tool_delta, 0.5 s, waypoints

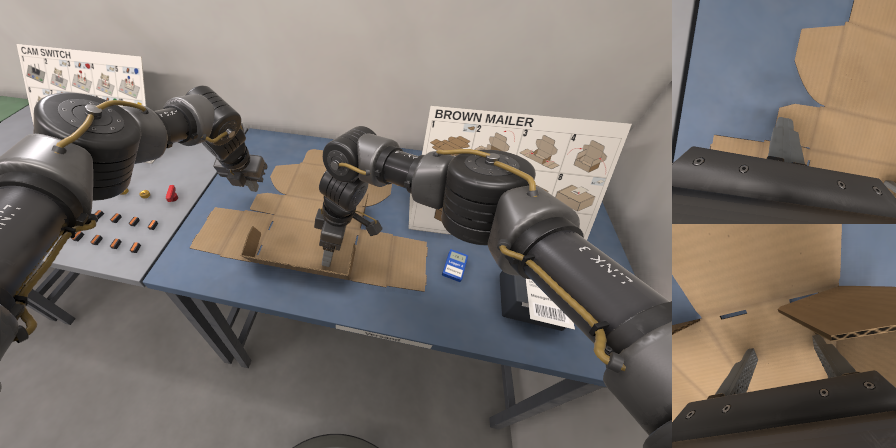R -14 630 461, -14 99 3, -20 0 -98, 78. L -221 586 631, 8 95 30, 98 -1 -21, 0. Base. Head 2 50. Camera 1465, 0 76 65, 100 0 0

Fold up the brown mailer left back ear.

R503499515500500500501 L489477542499500500501 B500500500
